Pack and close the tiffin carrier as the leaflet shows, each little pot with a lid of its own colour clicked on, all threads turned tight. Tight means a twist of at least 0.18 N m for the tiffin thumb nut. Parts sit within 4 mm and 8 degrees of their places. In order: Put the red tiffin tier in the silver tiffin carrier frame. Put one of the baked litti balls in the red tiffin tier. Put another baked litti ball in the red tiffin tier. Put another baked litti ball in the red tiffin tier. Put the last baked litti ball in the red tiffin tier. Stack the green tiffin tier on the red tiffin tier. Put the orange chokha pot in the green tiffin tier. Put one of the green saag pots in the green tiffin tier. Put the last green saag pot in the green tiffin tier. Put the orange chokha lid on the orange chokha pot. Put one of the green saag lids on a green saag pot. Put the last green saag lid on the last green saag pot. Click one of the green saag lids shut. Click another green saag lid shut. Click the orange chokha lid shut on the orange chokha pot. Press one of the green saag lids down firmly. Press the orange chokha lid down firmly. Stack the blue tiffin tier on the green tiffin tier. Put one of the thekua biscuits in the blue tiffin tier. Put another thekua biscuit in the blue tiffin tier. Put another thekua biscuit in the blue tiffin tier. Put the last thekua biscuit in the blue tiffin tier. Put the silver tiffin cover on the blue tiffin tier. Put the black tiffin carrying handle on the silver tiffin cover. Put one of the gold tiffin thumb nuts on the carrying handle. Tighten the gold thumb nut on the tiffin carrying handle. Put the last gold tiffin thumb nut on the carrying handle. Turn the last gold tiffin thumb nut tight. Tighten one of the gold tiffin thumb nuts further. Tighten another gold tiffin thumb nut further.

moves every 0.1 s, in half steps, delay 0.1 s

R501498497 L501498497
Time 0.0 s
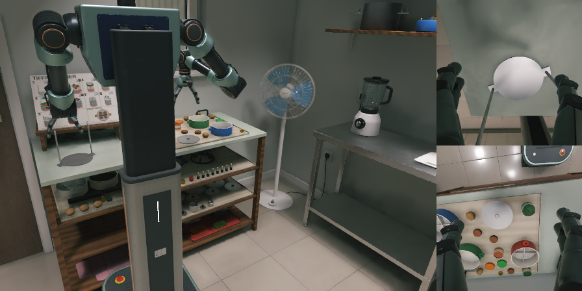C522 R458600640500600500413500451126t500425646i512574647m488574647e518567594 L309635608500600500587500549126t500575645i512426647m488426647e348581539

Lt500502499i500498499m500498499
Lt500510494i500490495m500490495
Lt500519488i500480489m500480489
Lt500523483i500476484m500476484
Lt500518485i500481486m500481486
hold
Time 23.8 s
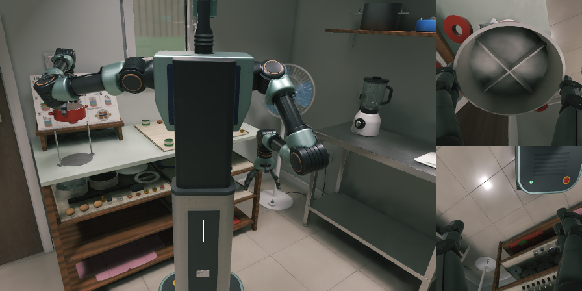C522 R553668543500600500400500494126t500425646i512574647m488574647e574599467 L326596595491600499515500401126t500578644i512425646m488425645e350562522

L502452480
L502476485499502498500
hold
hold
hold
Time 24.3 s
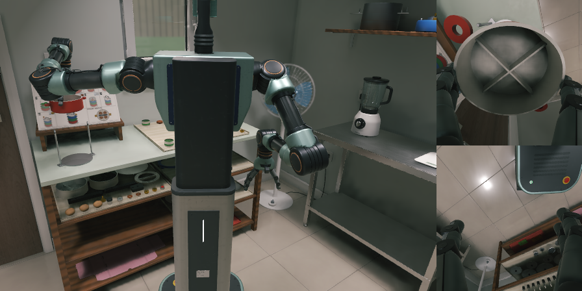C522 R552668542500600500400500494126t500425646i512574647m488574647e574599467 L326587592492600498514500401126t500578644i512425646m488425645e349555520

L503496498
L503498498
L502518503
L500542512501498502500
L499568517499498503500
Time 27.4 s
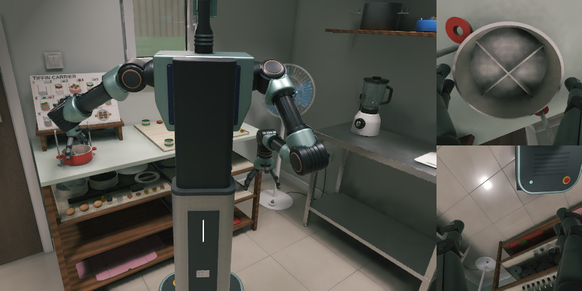C522 R553668542500600500400500494126t500425646i512574647m488574647e574599467 L328653592500600500495500400126t500586638i512415640m488415640e359585520

Lt500493505i500508505m500508505
Lt500489507i500511507m500511507
Lt500488506i500511506m500511506
Lt500499500i500501500m500501500
Lt500497501i500501500m500502500
Lt500492503i500505502m500506502
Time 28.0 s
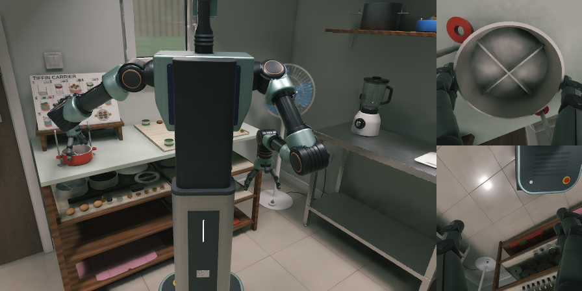C522 R553668542500600500400500494126t500425646i512574647m488574647e574599467 L328653593500600500495500400126t500579643i512422644m488422644e359585520

L502498499t500488504i500508503m500508503
Lt500490504i500508503m500508503
L502490499t500488504i500511504m500511504
L502474499
L502450499
L502430499
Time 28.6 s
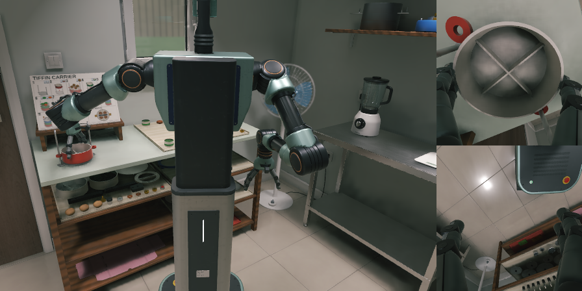C522 R552668543500600500400500494126t500425646i512574647m488574647e574599467 L328650592500600500495500400126t500576644i512423644m488423644e358584519

L502418499
L502412499
L502412499
L502412499
L503420498
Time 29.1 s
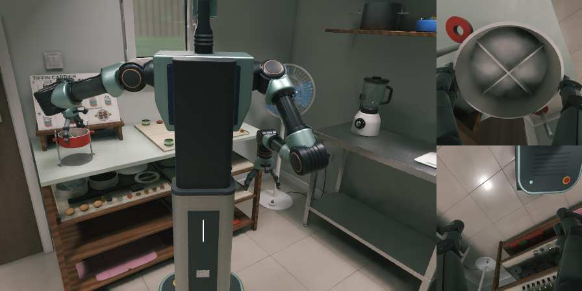C522 R552668542500600500400500494126t500425646i512574647m488574647e574599467 L328628593500600500495500400126t500576644i512423644m488423644e352569517

L503432498
L503452498
L502474499
hold
hold
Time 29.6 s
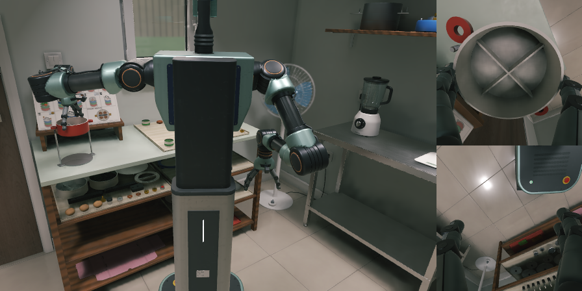C522 R552668542500600500400500494126t500425646i512574647m488574647e574599467 L328616593500600500495500400126t500576644i512423644m488423644e349558516

hold
L496496505500488500500
L492496510500478500500
L491498512500474500500
L490500511501476502500
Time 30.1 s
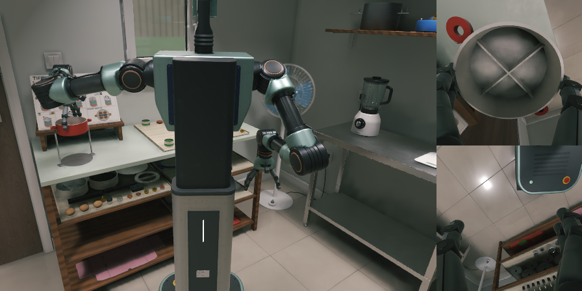C522 R552668542500600500400500494126t500425646i512574647m488574647e574599467 L326616594500600500506500400126t500576644i512423644m488423644e350563518

L495502508501484502500
hold
L503498498
hold
hold
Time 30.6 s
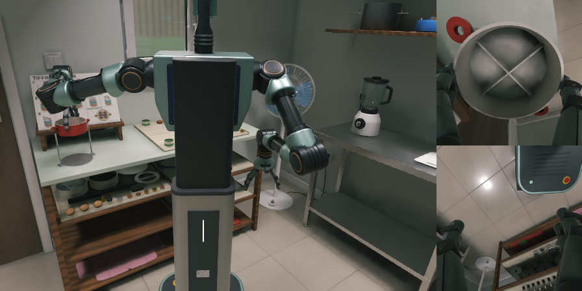C522 R552668542500600500400500494126t500425646i512574647m488574647e574599467 L325617596500600500516500401126t500576644i512423644m488423644e351568521

hold
L502504499
L502512499
L503510498
hold
hold
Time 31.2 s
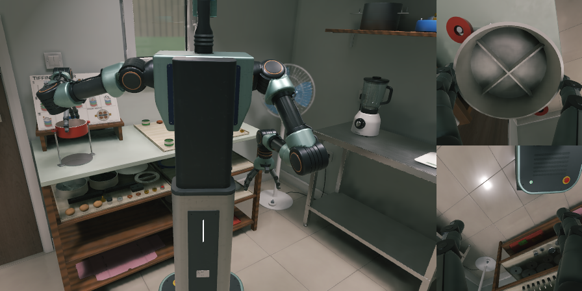C522 R552668543500600500400500494126t500425646i512574647m488574647e574599467 L325619596500600500516500401126t500576644i512423644m488423644e352569521

hold
L502518499
L502546499
L502570499
L501582497
L503590498
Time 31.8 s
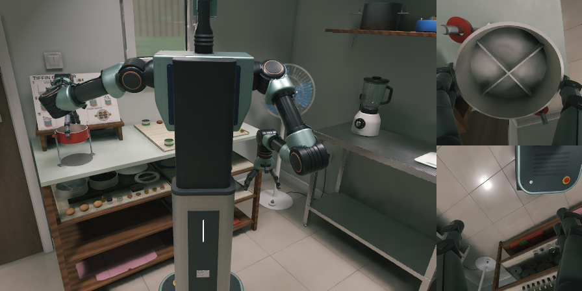C522 R552668542500600500400500494126t500425646i512574647m488574647e574599467 L325628596500600500516500401126t500576644i512423644m488423644e354574521

L503584498
L503568498t500489505m500511505
L502550499
L502532499
L503518498
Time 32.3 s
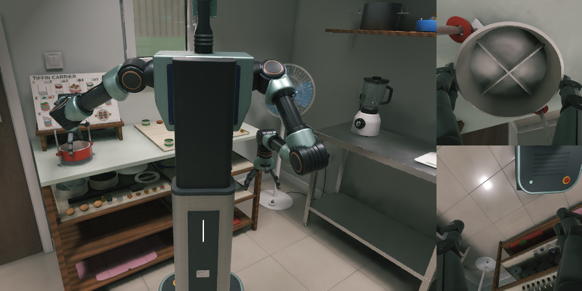C522 R552668543500600500400500494126t500425646i512574647m488574647e574599467 L325651595500600500515500401126t500578644i512424645m488423645e360586524

L502508499
hold
hold
hold
Lt500494503i500504502m500505502
Lt500499500i500500501m500500501
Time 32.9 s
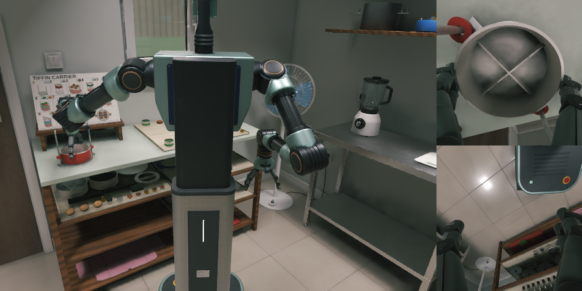C522 R553668542500600500400500494126t500425646i512574647m488574647e574599467 L325653595500600500515500401126t500579644i512423645m488422645e361587525

Lt500501499i500498500m500498499
Lt500502498i500498499m500498498
Lt500503498i500497499m500497498
Lt500506496i500493495m500494495
Lt500504497i500495496m500496497
Lt500502499i500497498m500498499
hold
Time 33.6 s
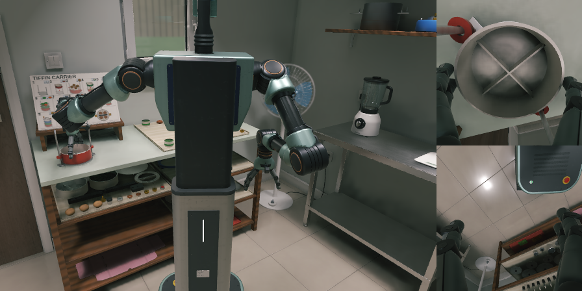C522 R553668542500600500400500494126t500425646i512574647m488574647e574599467 L325653596500600501516501401126t500584639i512417641m488417641e361587525

Li500501501
L502490499
L502476499i500501500
L502464499
L501456497
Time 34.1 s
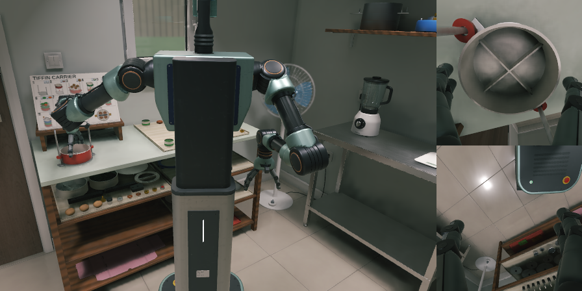C522 R553668543500600500400500494126t500425646i512574647m488574647e574599467 L325650596500600501516501401126t500584640i512417642m488417641e360586524

L503462498
hold
L502494499
hold
hold
L502498499
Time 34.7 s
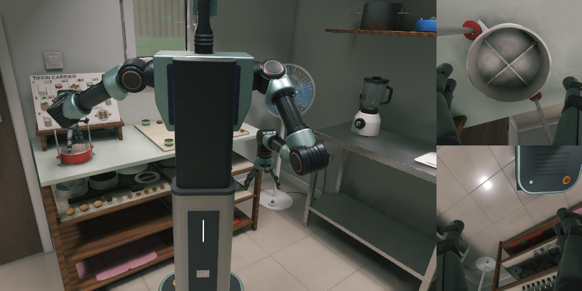C522 R553668543500600500400500494126t500425646i512574647m488574647e574599467 L325644595500600501516501401126t500584640i512417641m488417641e358582523

L503496501500498500500t500495503i500504502m500505503
L511488514499486503500t500488505i500511505m500513505
L522480529500470507500t500488505i500511505m500513505
L535470547502450511500t500491503i500509504m500511503
L543462560504436514500i500510502m500511501
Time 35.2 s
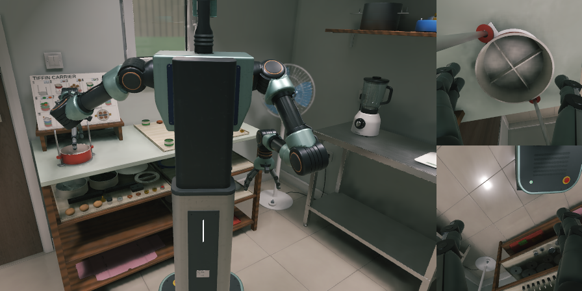C522 R552668542500600500400500494126t500425646i512574647m488574647e574599467 L328642600496600500531501405126t500574645i512426646m488428646e359584525

L547464565505432516500t500497500i500514500m500512500
L544470562505434516500t500496500i500512500m500511500
L536478548504448511500t500490500i500511500m500511500
L524488532505464509500t500490500i500512500m500512500
L513494513503482505500t500490500i500512500m500512500
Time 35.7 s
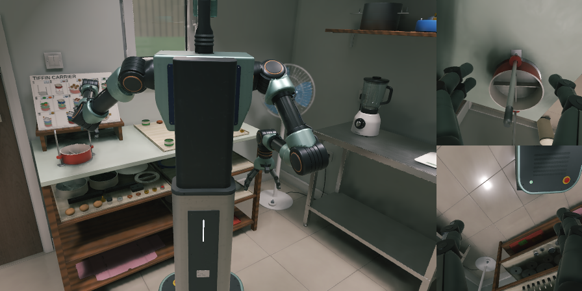C522 R553668543500600500400500494126t500425646i512574647m488574647e574599467 L338634616485599499576511436103t500564646i512443647m488445647e370592541

Lt500492500i500512500m500512500
L502498499t500492500i500512500m500512500
Lt500491500i500512500m500512500
Lt500490500i500505500m500505500
Lt500490500i500505500m500504500
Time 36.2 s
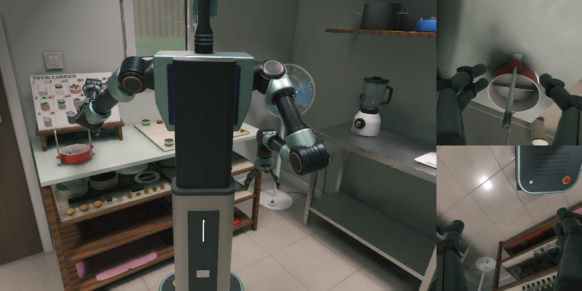C522 R553668543500600500400500494126t500425646i512574647m488574647e574599467 L339634617483599499579513440069t500549646i512462647m488464647e372593543

Lt500490500i500504500m500502500 B501497496
Lt500490500 B504488486
L503496498t500497500i500504500m500504500 B508476472
Lt500486498i500513498m500513498 B511464459
Lt500496499i500503499m500503499 B513454447
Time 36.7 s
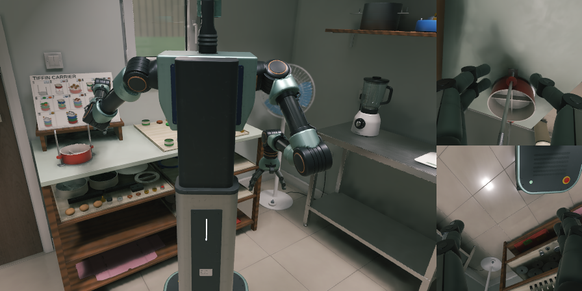C522 R561668541500600500400500500126t500425646i512574647m488574647e578599465 L352635628484599500575513435055t500538646i512467647m488467647e379593550

Lt500498500i500497500m500497500 B515447439
B516441432
B516439430
Lt500501500 B516438428
B516441431
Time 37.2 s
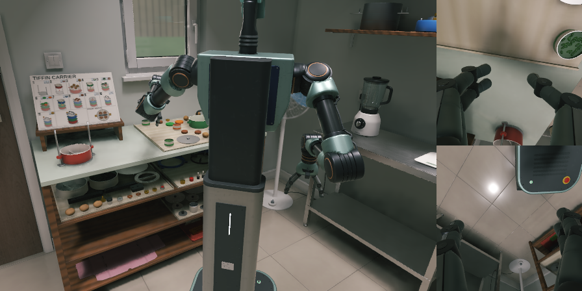C522 R601668530500600500403500525126t500425646i512574647m488574647e596599453 L419634666484599504557513419051t500535645i512466646m488467646e423593582

B515446438
B513453446
B511463456
B508476470
B504486483
